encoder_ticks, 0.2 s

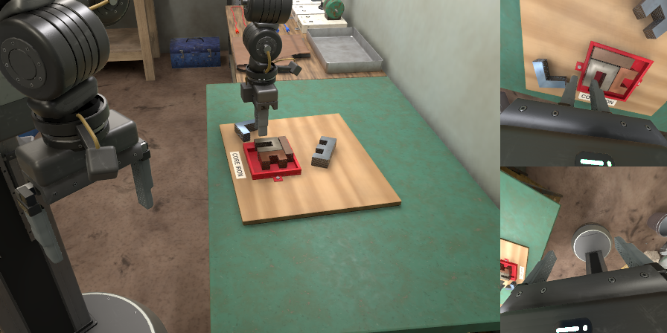R joints 138 -9 -131 103 -32 37 -157, 457 8 252, 0 0 -100, 0 -100 0, 110. L joints -5 111 -33 133 -48 -8 0, 247 522 73, 0 0 -100, 83 -56 0, 24. Torso joints 735. Base. Camera 839 -145 599, -56 59 -58, 73 68 -1
3619,1949,555,3223,1682,2464,265,110,1993,3310,1668,3561,1507,1959,2054,24,735,0,0,2048

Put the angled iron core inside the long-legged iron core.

3620,1949,555,3223,1681,2464,266,110,2073,3364,1495,3608,1599,1930,2077,64,735,0,0,2048
